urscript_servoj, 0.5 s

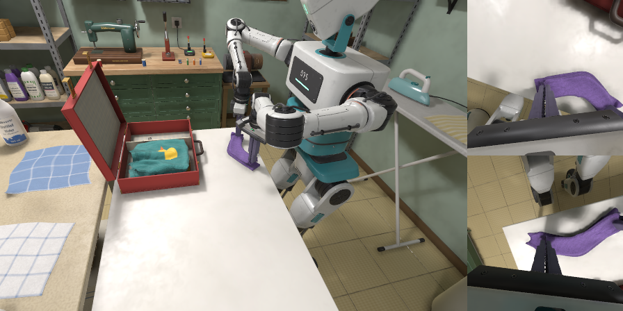R joints 106 46 -124 135 83 -67 -69, 304 -180 40, 0 0 -100, 41 91 0, 3. L joints 93 14 -106 119 -95 75 134, 298 11 39, 0 0 -100, 48 -88 0, 4. Torso joints 343. Base. Camera 618 729 681, -24 -74 -63, -96 26 7
servoj([1.8481, 0.8036, -2.1562, 2.3528, 1.4399, -1.1683, -1.2023]) # right
rq_move(249) # right
servoj([1.6187, 0.2357, -1.8540, 2.0697, -1.6588, 1.3095, 2.3438]) # left
rq_move(248) # left
set_torso([0.343])
set_base([0.000, 0.000, 0.0000])

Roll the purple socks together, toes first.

servoj([1.8068, 0.7941, -2.1763, 2.3462, 1.3820, -1.1478, -1.1794]) # right
rq_move(255) # right
servoj([1.5912, 0.2264, -1.8806, 2.0635, -1.6982, 1.2926, 2.3572]) # left
rq_move(255) # left
